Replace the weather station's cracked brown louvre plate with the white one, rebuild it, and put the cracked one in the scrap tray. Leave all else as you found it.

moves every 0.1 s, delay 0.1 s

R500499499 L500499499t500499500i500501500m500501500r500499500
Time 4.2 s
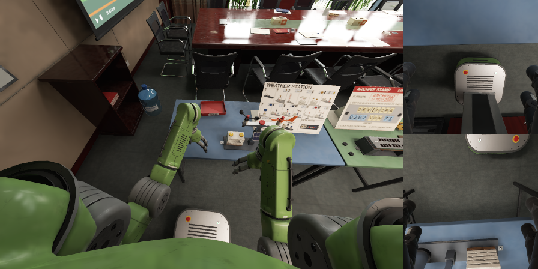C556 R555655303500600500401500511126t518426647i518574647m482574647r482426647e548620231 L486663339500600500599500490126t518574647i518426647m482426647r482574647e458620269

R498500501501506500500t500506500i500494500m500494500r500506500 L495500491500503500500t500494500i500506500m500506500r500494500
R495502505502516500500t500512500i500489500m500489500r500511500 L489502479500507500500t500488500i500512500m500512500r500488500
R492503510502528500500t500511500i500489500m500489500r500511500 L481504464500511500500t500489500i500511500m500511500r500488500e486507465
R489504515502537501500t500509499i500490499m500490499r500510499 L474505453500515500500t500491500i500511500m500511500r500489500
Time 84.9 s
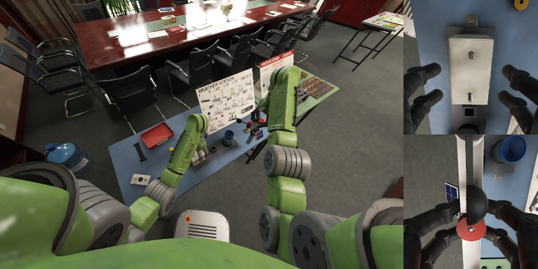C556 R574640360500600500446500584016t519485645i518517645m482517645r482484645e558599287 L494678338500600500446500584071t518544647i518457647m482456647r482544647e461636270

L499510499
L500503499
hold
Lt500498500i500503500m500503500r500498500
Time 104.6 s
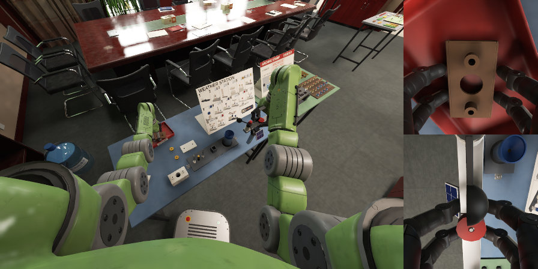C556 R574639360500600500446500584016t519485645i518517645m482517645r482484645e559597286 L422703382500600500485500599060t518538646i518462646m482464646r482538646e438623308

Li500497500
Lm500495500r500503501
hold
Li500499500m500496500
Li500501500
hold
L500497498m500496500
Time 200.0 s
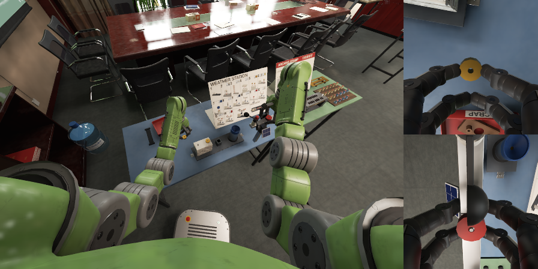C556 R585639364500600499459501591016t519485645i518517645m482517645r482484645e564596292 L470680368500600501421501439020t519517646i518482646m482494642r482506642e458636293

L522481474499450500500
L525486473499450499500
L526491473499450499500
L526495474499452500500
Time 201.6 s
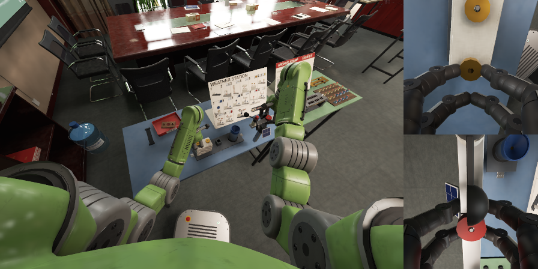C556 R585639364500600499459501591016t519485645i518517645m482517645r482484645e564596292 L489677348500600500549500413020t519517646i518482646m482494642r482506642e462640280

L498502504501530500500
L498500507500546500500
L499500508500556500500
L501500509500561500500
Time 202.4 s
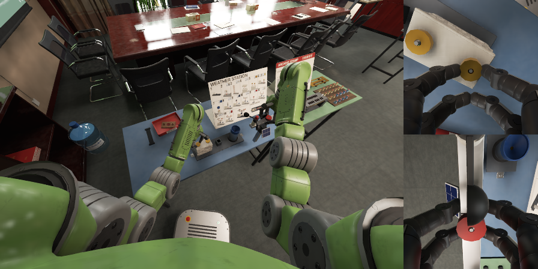C556 R585639364500600499459501591016t519485645i518517645m482517645r482484645e564596292 L490679354500600500430500428020t519518646i518482646m482494642r482506642e464636284

L509500501500561500500
L509500499500561500500
L509500497500562500500
L509500494500562500500
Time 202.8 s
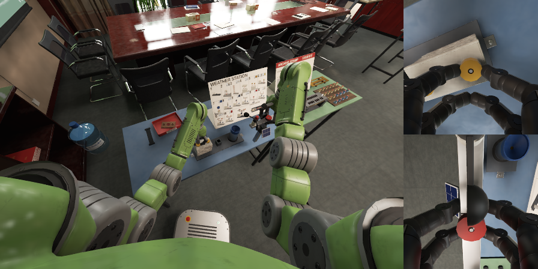C556 R585639364500600499459501591016t519485645i518517645m482517645r482484645e564596292 L494679355500600500400500509020t519518646i518482646m482494642r482506642e465632285

L507500492500562500500
L506500491500562499500
L504500490500562499500
L501500488500562500500
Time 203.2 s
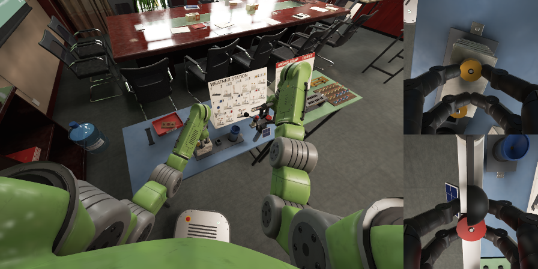C556 R584639364500600499459501591016t519485645i518517645m482517645r482484645e564596292 L497679353500600500445500584020t519518646i518482646m482494642r482506642e466630283

L499500488500561500500
L497500489500561500500
L495500489500562500500
L493500490500562500500
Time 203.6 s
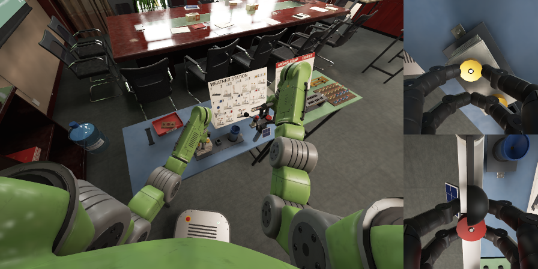C556 R584639364500600499459501591016t519485645i518517645m482517645r482484645e563596292 L498679349500600500531500595020t519518646i518482646m482494642r482506642e465628280

L491500492500562500500
L490500494500562500500
L489500496500560500500t500487495i500516494m500507497r500493497
L490500498500552500500t500496499i500506499m500502499r500497499
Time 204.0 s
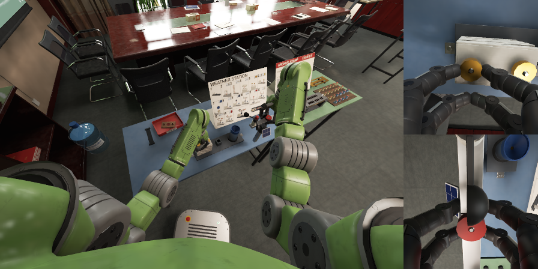C556 R585639364500600499459501591016t519485645i518517645m482517645r482484645e564596292 L495679346500600501594500535020t519518646i518482646m482494642r482506642e463625276

L492500499499540500500t500501500i500499500m500499500r500501500
L495500500499523500500t500501500i500499500m500499500r500501500
Rt499537475 L498500500500506500500t500502500i500499500m500498500r500502500
L501499499501487500500t500502500i500498500m500498500r500502500
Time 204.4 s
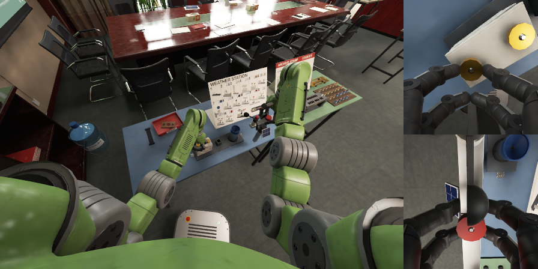C556 R585639364500600499459501591016t519485645i518517645m482517645r482484645e564596292 L492679346500600500597500478024t519520646i518480646m482493642r482507642e462623275

L504499498500470500500t500503500i500496500m500497500r500503500
L507499499500454500500i500497500
L509499501500444500500t500501500i500499500m500491502r500508502
L508499503500439500500m500489503r500510503
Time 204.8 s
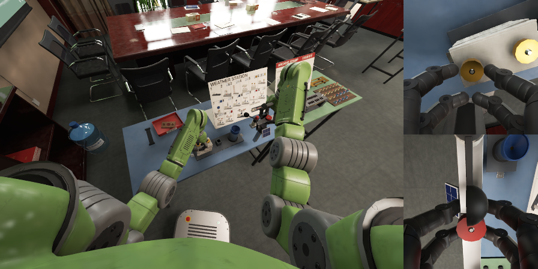C556 R585639364500600499459501591016t518485645i518517645m482517645r482484645e564596292 L493679346500600500600500505029t519523647i518478646m482491642r482510642e462625275

L507499506500438500500i500499500m500490503r500510503
L506499507500438500500m500493502r500507502
L504499508500438500500
L501499508501438500500m500497501r500503501
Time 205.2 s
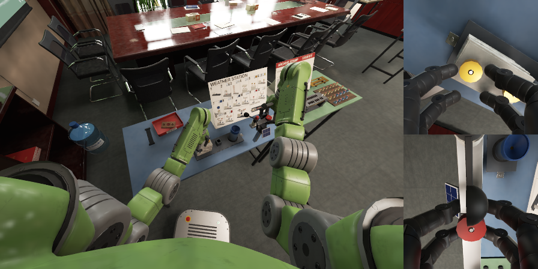C556 R585639364500600499459501591016t518485645i518517645m482517645r482484645e564596292 L497679348500600500550500586031t519523647i518477646m482479645r482521645e465628279

L499499508501438500500
L497500509500438500500
L495500508500438500500
L493499507500438500500
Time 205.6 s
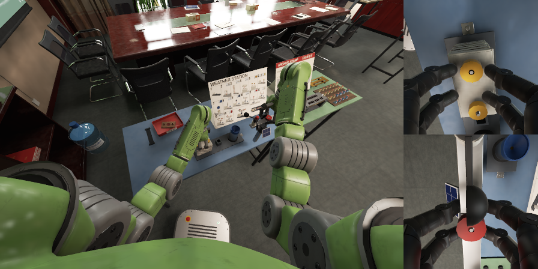C556 R585639364500600499459501591016t518485645i518517645m482517645r482484645e564596292 L498679352500600500464500593031t519523647i518476646m482477646r482523646e466631283

L492499505501438500500
L490499503501438500500
L490499504501438500500
L490501501500438500500
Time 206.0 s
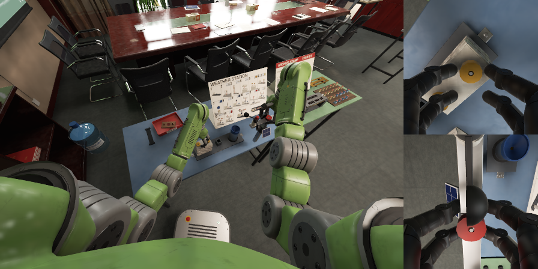C556 R585639364500600500459501591016t518485645i518517645m482517645r482484645e564596292 L495679355500600501405500530031t519523647i518476646m482476646r482523646e466633285

L490499498500438500500
L490499494500438500500
L491499492500439500500
L492499490500439500500
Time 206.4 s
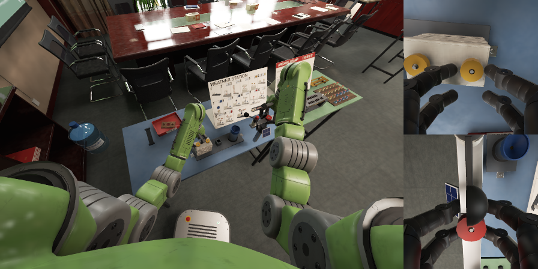C556 R584639364500600499459501591016t518485645i518517645m482517645r482484645e564596292 L491679354500600500417500444031t519523647i518476646m482476646r482523646e464637284

L494499490500438500500
L497500490500438500500
L499500490500440500500t500497500i500502500m500502500r500498500
L500499491500448500500t500495500i500504500m500504500r500496500
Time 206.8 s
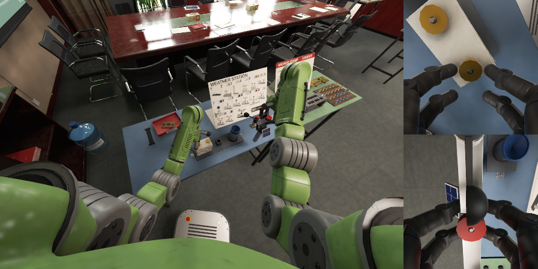C556 R585639364500600499459501591016t518485645i518517645m482517645r482484645e564596292 L489679351500600500492500400031t519523647i518476646m482476646r482523646e463640282

L501499492500460500500i500504500m500504500r500496500
L501499495500477500500t499500500i500504500m500504500r500496500
Li500504500m500504500r500496500
Li500499500m500504500r500496500
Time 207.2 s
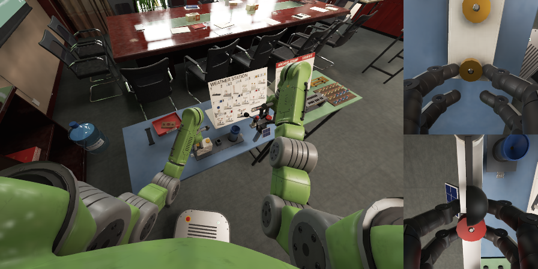C556 R585639364500600499459501591016t518485645i518517645m482517645r482484645e564596292 L489679348500600500548500412025t519520647i518479647m482480646r482519646e463642280

Lt500495499i500505499m500504499r500496499
Lt501490497i500512496m500509496r500491496
L499499499500502500500t501491497i500511496r500493497
L498499501500514500500t500491497i500512496m500507498r500493498
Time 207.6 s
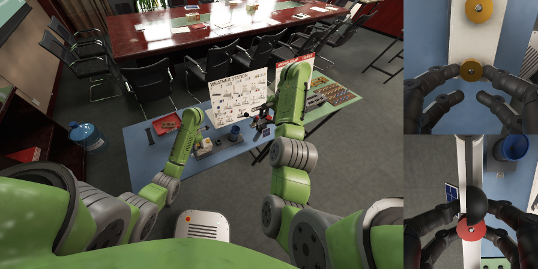C556 R585639364500600499459501591016t518485645i518517645m482517645r482484645e564596292 L489679348500600500549500413022t518519647i518481646m482486645r482514645e463642280

L498499504500530500500
L498499506500545499500t500491497i500512496m500502500
L499499508500555499500t500489497i500515495m500503499r500496499
L501499508500559500500t500487496i500517494m500505498r500495498
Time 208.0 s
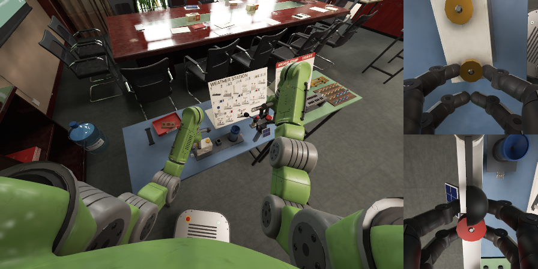C556 R585639364500600499459501591016t518485645i518517645m482517645r482484645e564596292 L489679350500600500513500401022t518519646i518481646m482492643r482507643e463641281

L503499508501560500500t500486495i500519493m500507497r500493497
L505499507501560500500t500484493i500521491m500509495r500491495
L506499506500560500500t500483493i500523491m500511495r500490495
L507499504500560500500m500510495r500490495
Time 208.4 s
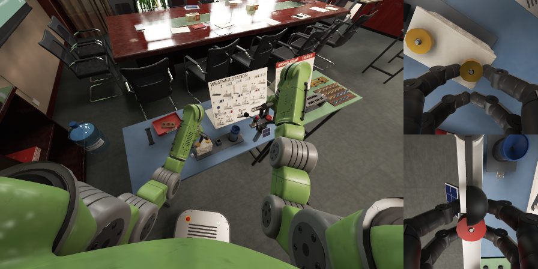C556 R585639364500600499459501591016t518485645i518517645m482517645r482484645e564596292 L490679353500600500441500419021t518519647i518482646m482494643r482506643e464638284

L508499502500560499500i500523490
L509499500500560499500
L509498498501561500500
L509498495501561500500
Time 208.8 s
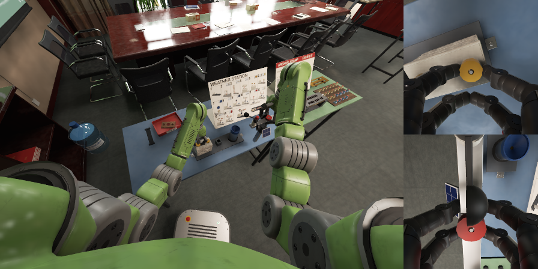C556 R585639364500600499459501591016t518485645i518517645m482517645r482484645e564596292 L493679355500600499400500504020t518518647i518482646m482494642r482505642e465635285

L508498494500560500500
L506499492500560500500
L505499491500560499500
L502498490500560500500
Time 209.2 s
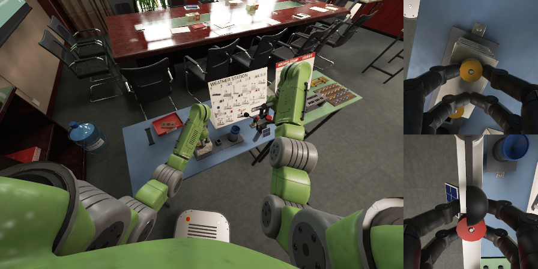C556 R585639364500600499459501591016t518485645i518517645m482517645r482484645e564596292 L497679354500600500430500572020t518518647i518482646m482494642r482505642e466633284

L500499489500560500500
L499499489500560500500
L497498489500560500500
L494498490500561500500
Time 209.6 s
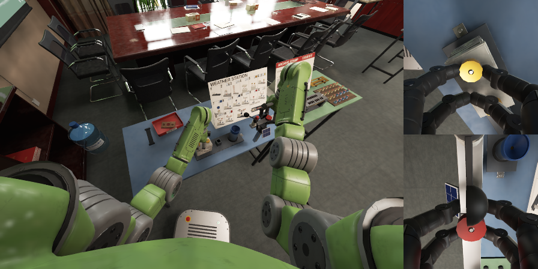C556 R584639364500600499459501591016t518485645i518517645m482517645r482484645e564596292 L498679349500600500521500598020t518518647i518482646m482494642r482505642e465631280

L493498491500561500500
L491499493500560500500
L490499495500560500500
L489498497500560500500
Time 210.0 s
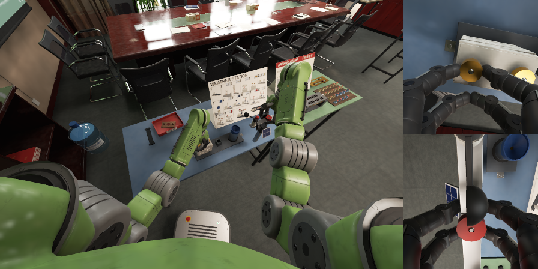C556 R585639364500600499459501591016t518485645i518517645m482517645r482484645e564596292 L496679346500600500583500556020t518518647i518482646m482494642r482505642e463628276

L489498499500559500500t500487495i501517493m500507496r500493496
L491499500500551500500t500496499i500506498m500503499r500497499
L493499501500539500500t500501500i500499500m500499500r500501500
Re500500502 L496499500501522500500t500501500i500499500m500499500r500501500e499492501
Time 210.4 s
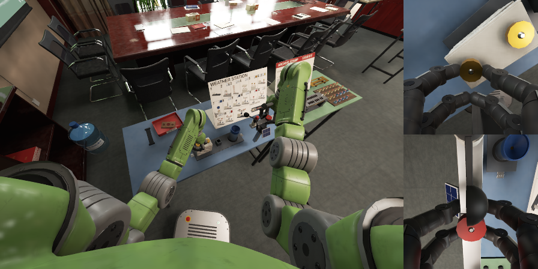C556 R585639364500600499459501591016t518485645i518517645m482517645r482484645e564596292 L492679346500600500597500474020t518518647i518482646m482494642r482506642e461625275

L498499499501506500500t500501500i500499500m500498500r500502500
L501499498500487500500t500502500i500498500m500498500r500502500
L504499497500470500500t500504500i500496500m500493501r500507501
L507499498500454500500t500504500m500489503r500512503
